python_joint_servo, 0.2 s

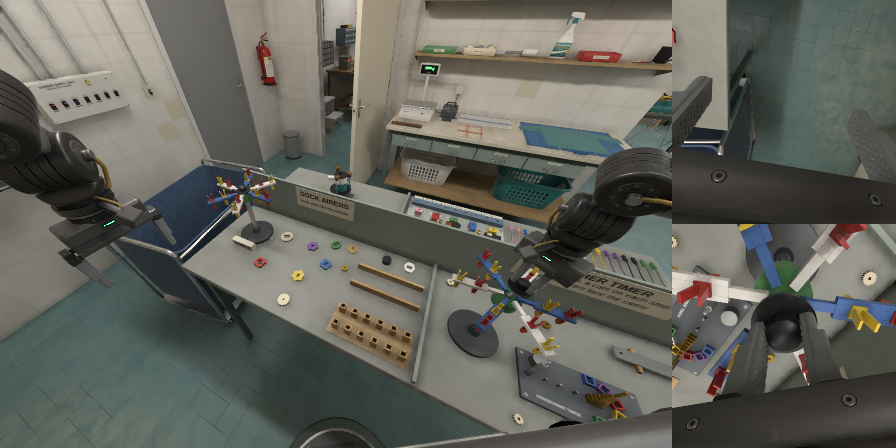R joints 128 73 -130 122 -82 6 -156, 379 -486 1157, 0 -1 -100, 93 36 0, 26. L joints 135 47 -126 119 -75 24 -151, 449 352 1270, 0 0 -100, -81 59 0, 110. Torso joints 925. Base. Camera 133 -9 1626, 72 -7 -69, -10 -99 0
right.servo_j([2.227, 1.280, -2.277, 2.123, -1.423, 0.109, -2.718])
right.gripper.move(0.026)
left.servo_j([2.348, 0.825, -2.203, 2.076, -1.312, 0.427, -2.632])
left.gripper.move(0.110)
torso.move(0.925)
base.move(0.000, 0.000, 0.000)

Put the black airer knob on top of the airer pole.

right.servo_j([2.178, 1.280, -2.282, 2.126, -1.381, 0.076, -2.711])
right.gripper.move(0.000)
left.servo_j([2.347, 0.821, -2.201, 2.076, -1.311, 0.428, -2.628])
